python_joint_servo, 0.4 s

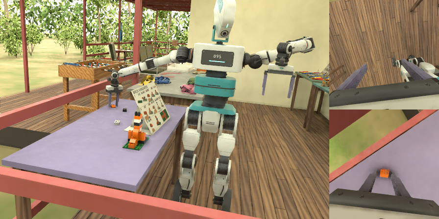R joints 122 126 -127 43 -101 66 58, -61 -802 21, -8 -9 -99, -75 66 1, 52. L joints -3 113 12 124 114 -84 36, 329 362 326, 0 0 -100, 0 -100 0, 128. Torso joints 398. Base. Camera 1999 101 618, -94 -21 -26, -24 97 7
right.servo_j([2.129, 2.195, -2.224, 0.742, -1.768, 1.157, 1.005])
right.gripper.move(0.052)
left.servo_j([-0.057, 1.978, 0.217, 2.168, 1.992, -1.465, 0.631])
left.gripper.move(0.128)
torso.move(0.398)
base.move(0.000, 0.000, 0.000)

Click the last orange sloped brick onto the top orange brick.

right.servo_j([2.138, 2.193, -2.231, 0.733, -1.769, 1.153, 1.002])
right.gripper.move(0.012)
